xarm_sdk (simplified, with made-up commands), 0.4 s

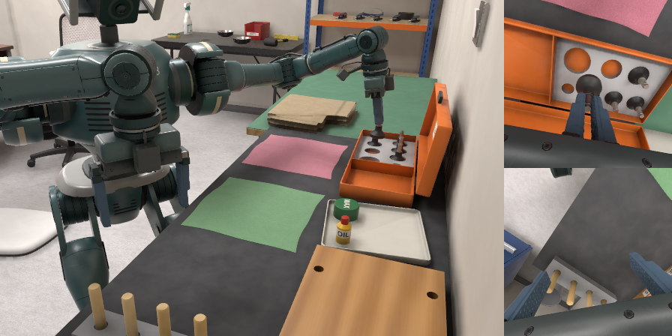R 474 -78 161, 0 0 -100, 0 100 0, 110. L 259 632 128, 16 12 -98, -64 77 0, 10. Base. Camera 1051 -230 494, -78 46 -42, 50 86 1
right.set_servo_cartesian([474.3, -77.7, 161.3, 179.9, -0.1, 180.0])
right.set_gripper_position(850)
left.set_servo_cartesian([258.8, 631.7, 127.6, -179.8, 11.6, -140.5])
left.set_gripper_position(75)
base.move(0.0, 0.0, 0.0)

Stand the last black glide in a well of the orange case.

right.set_servo_cartesian([474.2, -77.7, 161.4, 180.0, 0.0, 180.0])
left.set_servo_cartesian([222.5, 657.3, 82.8, -180.0, 11.5, -140.5])
left.set_gripper_position(59)
base.move(-0.1, 0.0, 0.0)
